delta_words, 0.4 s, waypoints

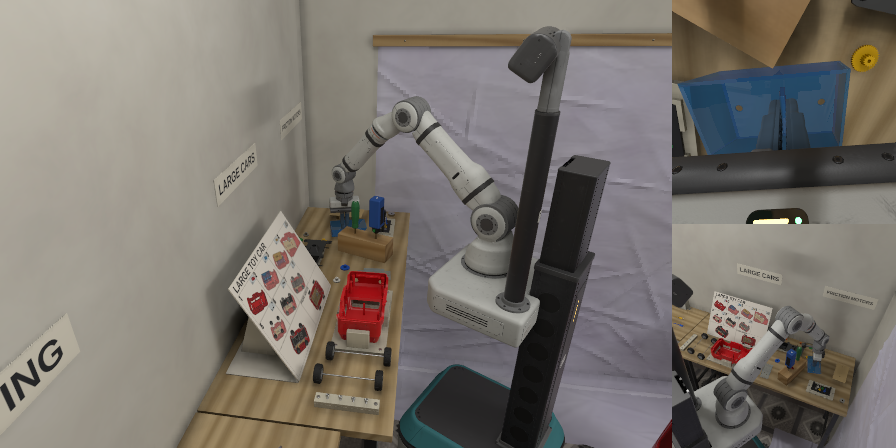R 18 825 1610, 1 100 0, -100 1 -9, 4. Camera 867, -1 45 89, 100 2 0

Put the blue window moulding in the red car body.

R left 19 up 163 near 34 ccw 9 close 3
